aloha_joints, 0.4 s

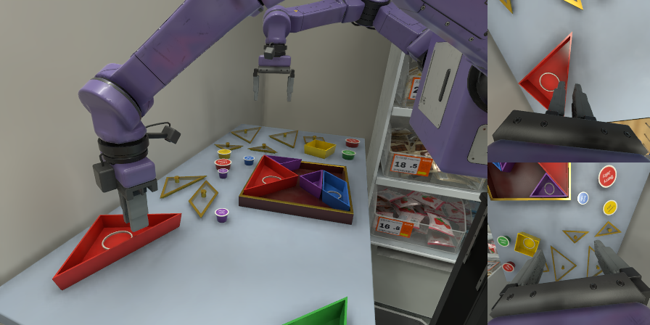R joints 129 37 54 96 92 93 -87, 521 -180 199, 0 0 -100, 96 27 0, 94. L joints 126 19 0 72 6 -57 70, 606 373 74, 7 -5 -100, -89 44 -9, 18. Torso joints 727. Base. Camera 293 675 355, 32 -86 -40, -93 -36 1
[2.201, 0.329, -0.001, 1.263, 0.099, -1.003, 1.213, 0.19, 2.254, 0.642, 0.934, 1.678, 1.605, 1.621, -1.521, 1.00, 0.727, 0.000, 0.000, 0.000]

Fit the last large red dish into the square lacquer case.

[2.123, 0.330, -0.011, 1.165, 0.128, -1.007, 1.263, 0.19, 2.254, 0.641, 0.934, 1.677, 1.606, 1.622, -1.522, 1.00, 0.727, 0.000, 0.000, 0.000]
